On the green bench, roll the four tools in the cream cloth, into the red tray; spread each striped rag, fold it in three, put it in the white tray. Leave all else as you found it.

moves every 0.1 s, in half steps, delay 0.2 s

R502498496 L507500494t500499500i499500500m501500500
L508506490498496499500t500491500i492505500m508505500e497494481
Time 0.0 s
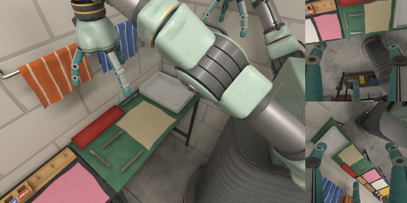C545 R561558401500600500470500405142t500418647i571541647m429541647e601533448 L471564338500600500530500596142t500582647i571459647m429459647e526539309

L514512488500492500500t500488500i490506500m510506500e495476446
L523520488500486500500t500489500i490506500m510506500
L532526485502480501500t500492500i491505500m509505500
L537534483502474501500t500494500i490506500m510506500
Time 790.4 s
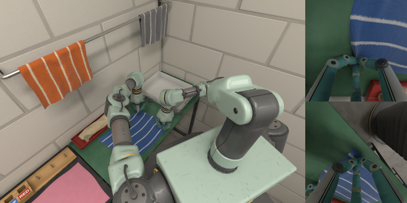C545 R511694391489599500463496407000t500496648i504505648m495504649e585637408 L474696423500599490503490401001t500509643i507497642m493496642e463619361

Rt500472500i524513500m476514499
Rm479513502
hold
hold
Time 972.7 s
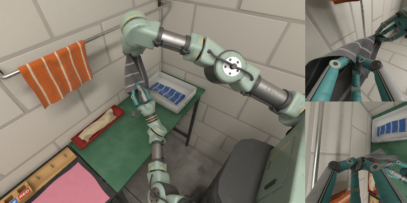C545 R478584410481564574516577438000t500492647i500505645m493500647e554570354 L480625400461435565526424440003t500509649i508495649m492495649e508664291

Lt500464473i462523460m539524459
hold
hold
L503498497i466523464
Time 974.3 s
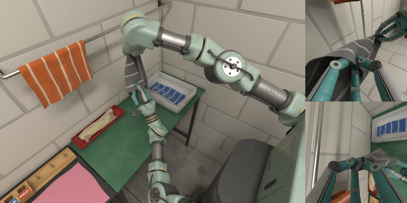C545 R478584410481564574516577438000t500492647i500505645m493500647e554570354 L480625400461435565526424440000t500506648i504495646m495494647e508665291

hold
hold
hold
hold
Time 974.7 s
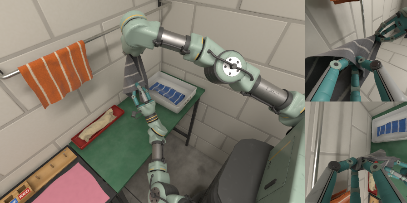C545 R478584410481564574516577438000t500492647i500505645m493500647e554570354 L480625400461435565526424440000t500506648i504495646m495494647e508665291

hold
hold
hold
hold
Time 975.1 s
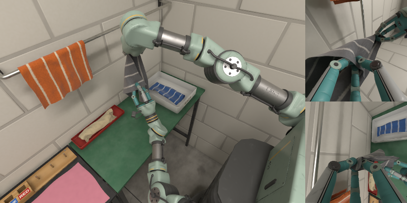C545 R478584410481564574516577438000t500492647i500505645m493500647e554570354 L480625400461435565526424440000t500506648i504495646m495494647e508665291

hold
hold
hold
hold
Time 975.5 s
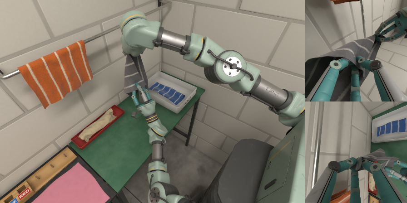C545 R478584410481564574516577438000t500492647i500505645m493500647e554570354 L480625400461435565526424440000t500506648i504495646m495494647e508665291

hold
hold
hold
hold
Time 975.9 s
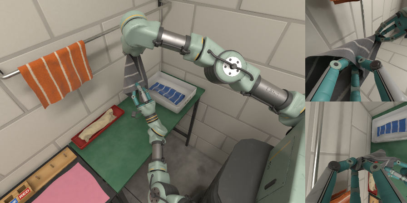C545 R478584410481564574516577438000t500492647i500505645m493500647e554570354 L480625400461435565526424440000t500506648i504495646m495494647e508665291

hold
hold
hold
hold
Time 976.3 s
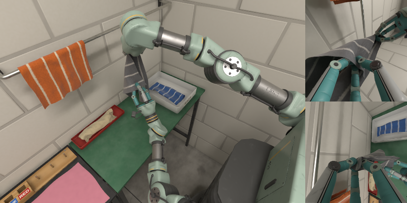C545 R478584410481564574516577438000t500492647i500505645m493500647e554570354 L480625400461435565526424440000t500506648i504495646m495494647e508665291

hold
hold
hold
hold
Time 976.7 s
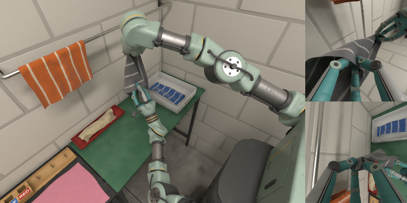C545 R478584410481564574516577438000t500492647i500505645m493500647e554570354 L480625400461435565526424440000t500506648i504495646m495494647e508665291

hold
hold
hold
hold
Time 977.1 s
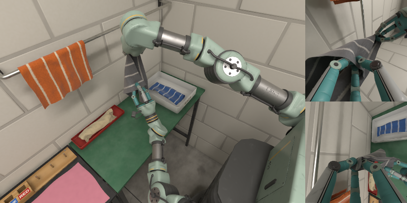C545 R478584410481564574516577438000t500492647i500505645m493500647e554570354 L480625400461435565526424440000t500506648i504495646m495494647e508665291

hold
hold
hold
hold
hold
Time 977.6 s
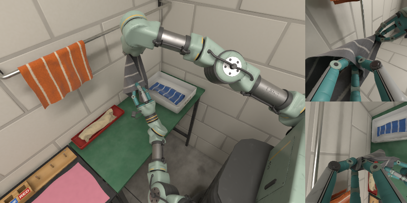C545 R478584410481564574516577438000t500492647i500505645m493500647e554570354 L480625400461435565526424440000t500506648i504495646m495494647e508665291

hold
hold
L500498494499500497500
R510502498502496501500 L498498488497500492500
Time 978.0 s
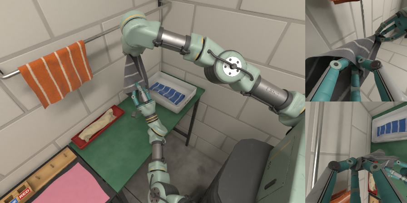C545 R478584410481564574516577438000t500492647i500505645m493500647e554570354 L480625400461435565526424440000t500506648i504495646m495494647e508665291

R510504498504494502500 L495500481493500486500
R511504500504492502500e530474547 L493500475492502484500
R509506499504490502500e523488538 L491502470489502480500
R506508500504490502500e522492535 L487502469488502477500
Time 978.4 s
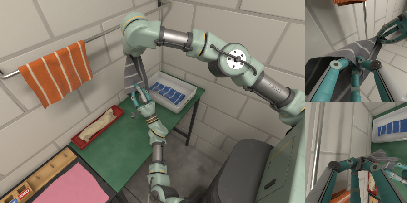C545 R478584410479563575517578439000t500492647i500505645m493500647e559565359 L478626398457440567521421443000t500506648i504495646m495494647e508667288

R504510500504488502500 L486500466487502475500
R506510500504488502500 L485500468487504475500
R506510500504488502500 L487498469487504475500e479498467
R506510500504488502500 L488498471486504477500
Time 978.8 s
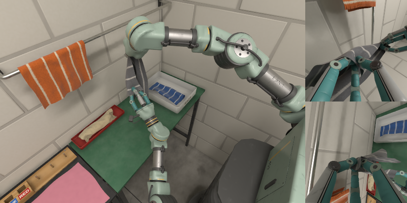C545 R478586411473561575521579443000t500492647i500505645m493500647e564562365 L475627392450453573507414449000t500506648i504495646m495494647e507670281

R506512502504488502500i469477465 L487496473484504476500
R504512502504488502500 L487498475485504474500
R505512504503490503500 L487496475487504473500
R506512502503490503500 L486496477487504473500
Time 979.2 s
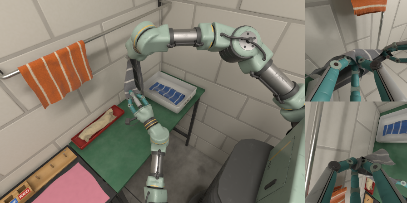C545 R478589411468559574524581446000t500492647i500506645m493500647e568560370 L473627388446466577495410456000t500506648i504495645m495494647e502668276

R507514505503490503500 L486494477487504473500
R505516504506488502500 L485494479487504473500
R505518504506488502500 L485492479489504474500
R505518504506488502500 L486492481489506474500
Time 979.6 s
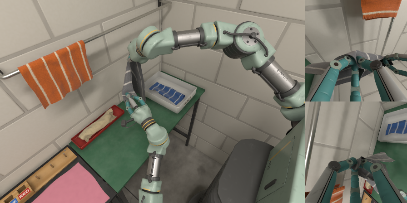C545 R478591412462557573526582449000t500492647i500506645m492500647e572559374 L470627384443480580480409463000t500506648i504496645m495495647e497664272

R504520506503490503500 L484494482489506474500t500464472
R504520506503490503500 L484490482489504474500i467520466
R504520506503490503500 L485490483489504474500
R504520506503488503500 L485490483487504473500
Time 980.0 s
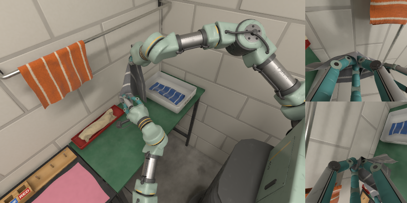C545 R478595413457554572528584453000t500492647i500506645m493500647e574559379 L467626381444494583465412470000t500507648i504497645m495496647e492659269

R504520506506488502500e509508519 L485488483487504473500
R504520506506488502500 L485488485488506471500
R505518504506488502500 L487488486490506472500
R504516506503490503500 L486488487489506474500
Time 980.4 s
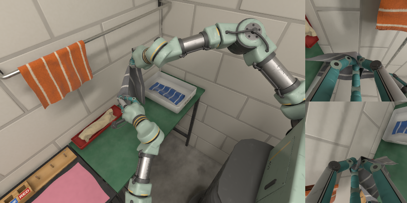C545 R478599414451552570530585458000t500492647i500506645m493500647e577560382 L464626379446509584450416477000t500507649i503497645m494496647e488652267

R504516506503490503500 L485490489491506475500
R504516506503490503500 L485488489491510475500
R504516506503490503500 L484490491493512475500
R504516506503490503500 L483488493495516476500
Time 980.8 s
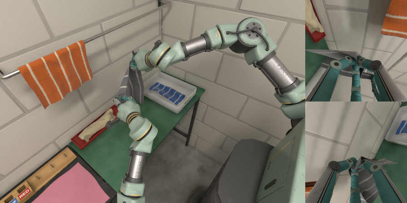C545 R478602415446550568531587461000t500492647i500506645m492500647e579561386 L461624377452521585437424483000t500507649i503497644m494496647e484644265

R504516506503490503500 L481488494497516477500
R503516508503490503500 L480488496497516477500
R501516507503490503500 L479488498497516477500
R501516507503490503500 L478486500495516476500
